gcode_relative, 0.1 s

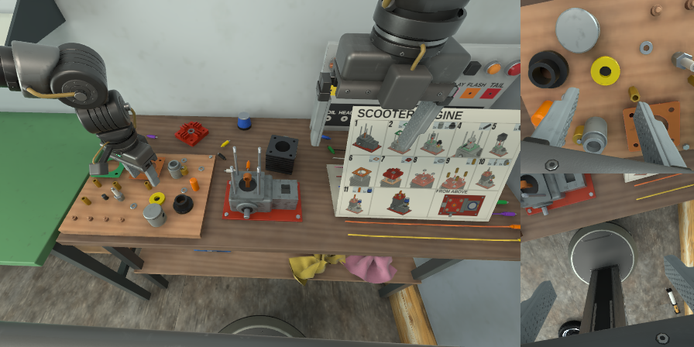R 367 -121 383, 0 0 -100, 0 -100 0, 110. L 488 323 105, 0 0 -100, 38 93 0, 57. Base. Camera 125 3 608, 61 3 -79, 5 -100 0

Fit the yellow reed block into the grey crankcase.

T2 G91 G1 X-2.2 Y-0.7 Z-18.4 A0.4 B-0.3 C-1.2 S56.7
